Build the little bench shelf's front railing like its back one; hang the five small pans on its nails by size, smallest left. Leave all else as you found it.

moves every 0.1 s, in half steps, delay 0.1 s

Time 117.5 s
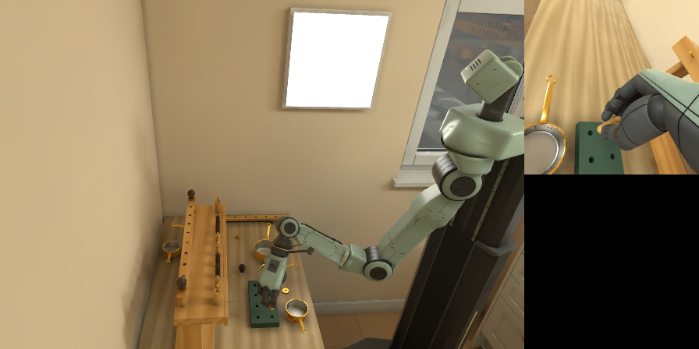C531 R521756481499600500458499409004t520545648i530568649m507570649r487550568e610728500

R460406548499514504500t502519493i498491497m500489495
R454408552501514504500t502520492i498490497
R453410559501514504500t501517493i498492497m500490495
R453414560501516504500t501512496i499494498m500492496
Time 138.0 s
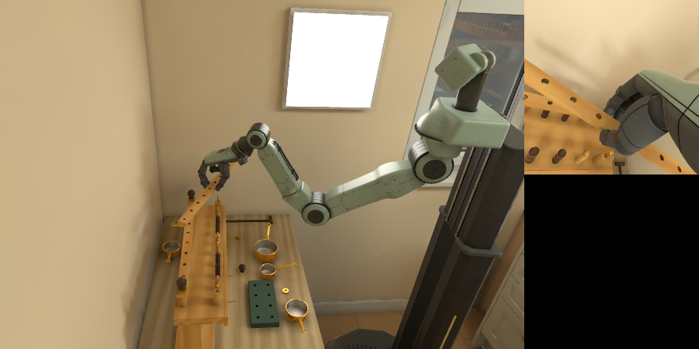C531 R463682542486599499405487528021t519537648i530577650m508578649r487552567e557695529

R520520391501470494500
R522524392501472494500
R525528398503474494500
R523528414501478496500
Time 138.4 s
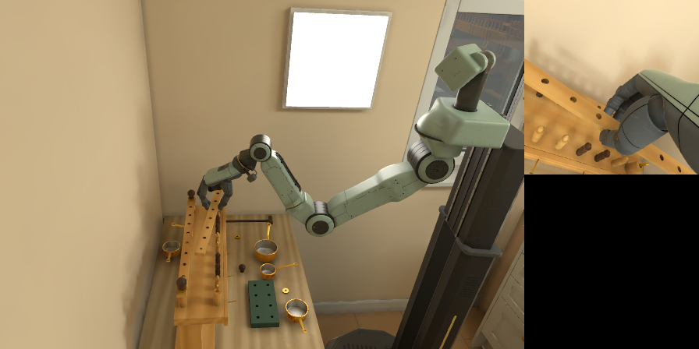C531 R468687515491600499400491503021t519537648i530577650m508578649r487552567e559698519

R520530435501482496500
R512532466499490496500
R503530490
R500520502
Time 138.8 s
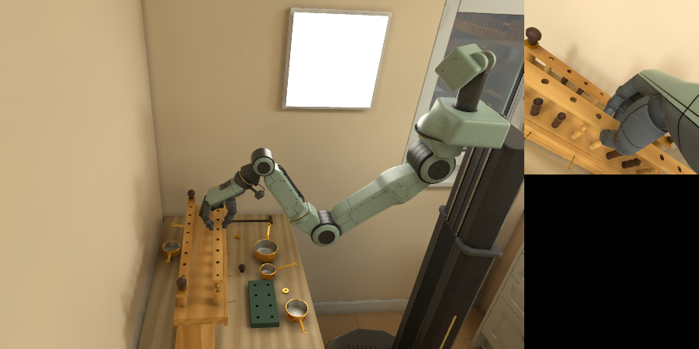C531 R473694500494600500401494490021t519537648i530577650m508578649r487552567e563702512

R500506502
hold
hold
R498506500
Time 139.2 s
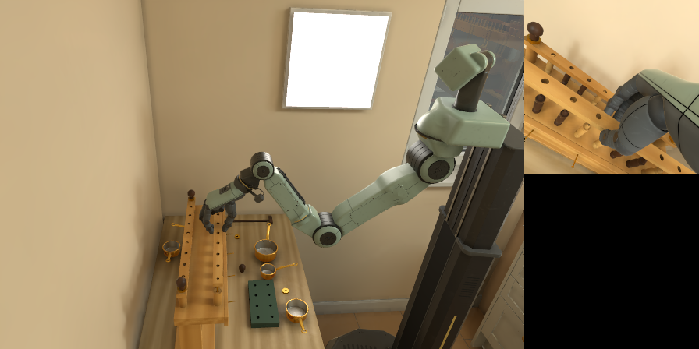C531 R473697500494600499401494490021t519537648i530577650m508578649r487552567e564704513

R498512502502500498500
R500516502
R500514500
R500514500
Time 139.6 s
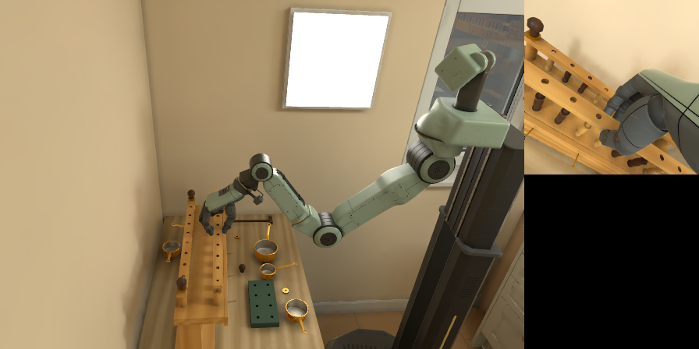C531 R472698501495600500401495490021t519537648i530577650m508578649r487552567e564704513

R500512500
hold
hold
hold
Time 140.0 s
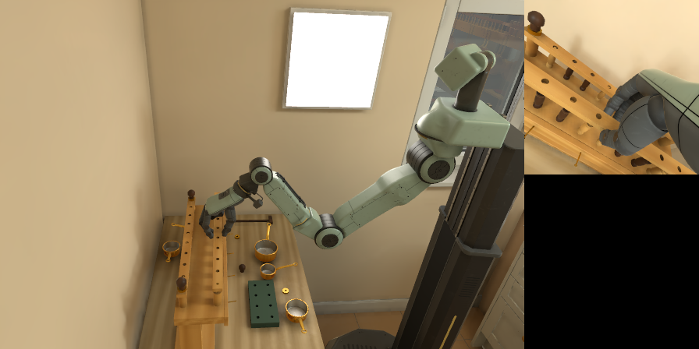C531 R472702500495600500401495490021t519537648i530577650m508578649r487552567e566706513

R500504500
R500512500t503533488
R500514500
R502512500
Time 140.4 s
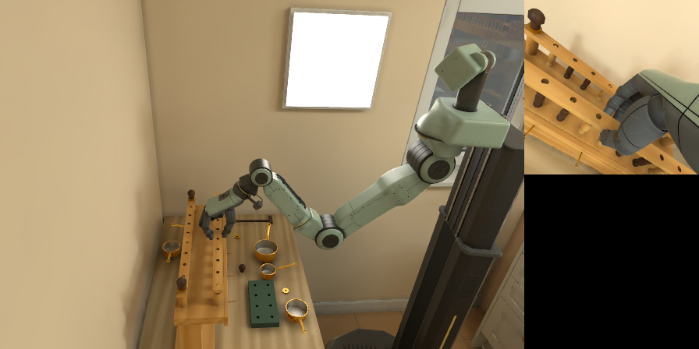C531 R472703500495600500401495490021t519537648i530577650m508578649r487552567e566706513

R502512500
R500512500
R500510500
R500510500
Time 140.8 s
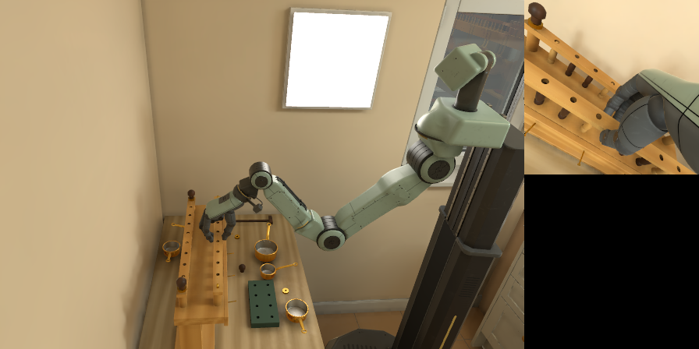C531 R472706500495600500401495490021t519537648i530577650m508578649r487552567e568708513

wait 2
Rt501517495i499492498m500492497
R500502500t500499500i500499500m500499500
Ri500501500m500501500
R500502500
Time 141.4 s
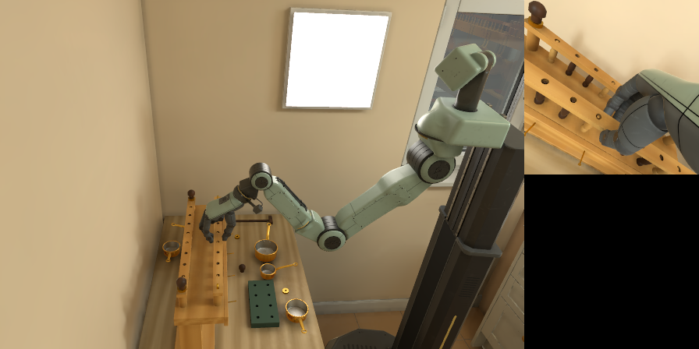C531 R472706500495600500401495490023t519535649i530578650m508578650r487552567e568708513

Rt500500499i500501500m500501500
Ri500501500m500501500
Rt500496500i500505500m500505500r500500501
Rt501491500i500508500m500508500r500498505
Rt501492500i500506500m500506500r500497508
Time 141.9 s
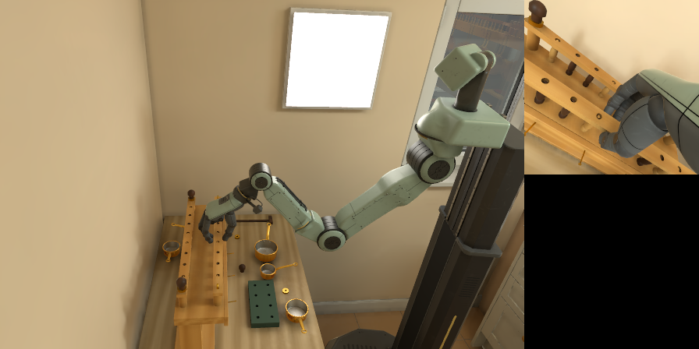C531 R472707500495600500401495490031t518532648i530582650m508582650r487551568e568708513

R500498500t501496500i500502500m500501500r500497508
R500488500t500500501i500499500r500499506
R500474500r500500504
R500466500t500501500
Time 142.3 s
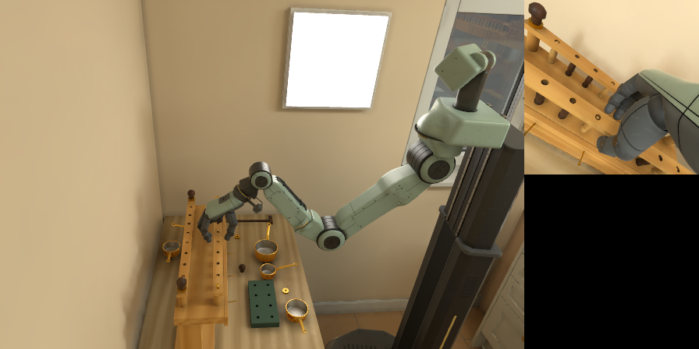C531 R472705500495600500401495490040t519526649i530586650m508585650r487548578e568708513

R500470500
R500482500r500500501
R500492500
hold
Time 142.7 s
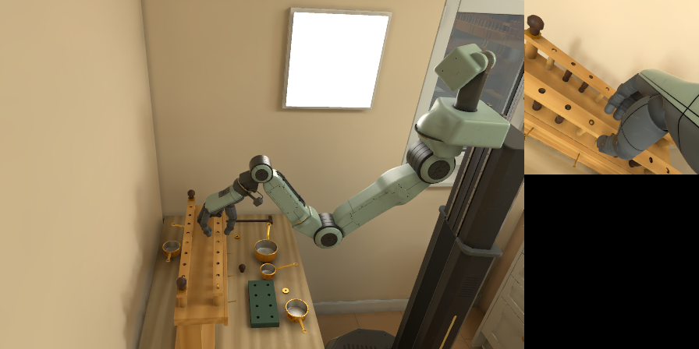C531 R472700500495600500401495490039t519527649i530585650m508585650r487548579e565705513

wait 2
Rt500497501i500504501m500497499
Rt500487502i498516503m499483488
Rt500474502i494527502m499469466
Rt501471500i494531498m500474452
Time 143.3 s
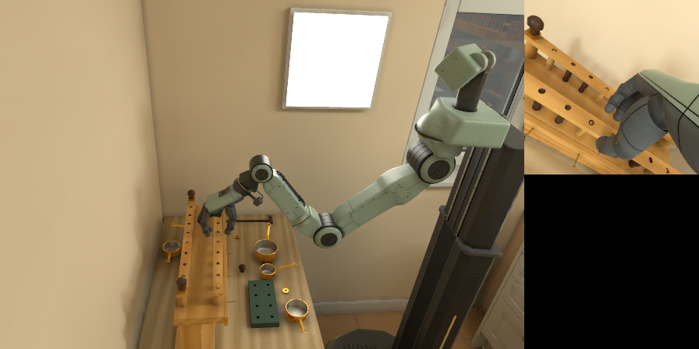C531 R472699500495600500401495490044t519522650i530592652m508579646r487548580e565705513

Rt500474497i493523496m501487457
Ri494512496m501499478
Rm500500491
Rm500500497
